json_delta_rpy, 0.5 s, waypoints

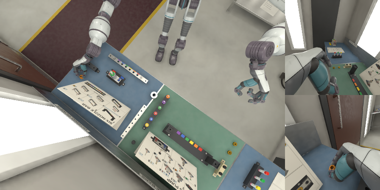R 756 -654 869, 67 6 -74, 8 -100 -1, 7, tips 22 39 153, 24 78 155, 9 55 80. L 732 406 1216, 60 -22 -77, -35 -94 0, 25, tips 24 -27 133, 25 -89 136, 9 -55 93. Base. Camera 990 -75 2014, -18 -6 -98, -25 97 -1

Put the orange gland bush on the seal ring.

{"right": {"position": {"x": -9.5, "y": 28.5, "z": 38.4}, "rotation": {"roll": 0.0, "pitch": 0.0, "yaw": 1.8}, "grip": 0.00, "thumb": {"thumb_x": 0.0, "thumb_y": 7.7, "thumb_z": -1.9}, "index": {"index_x": 1.0, "index_y": -6.0, "index_z": -2.0}, "middle": {"middle_x": 0.0, "middle_y": 1.0, "middle_z": -1.0}}, "left": {"position": {"x": 0.2, "y": -0.2, "z": 0.1}, "thumb": {"thumb_x": 0.0, "thumb_y": 0.1, "thumb_z": 0.0}, "index": {"index_x": 0.0, "index_y": 0.0, "index_z": -0.1}, "middle": {"middle_x": 0.0, "middle_y": 0.0, "middle_z": 0.1}}}
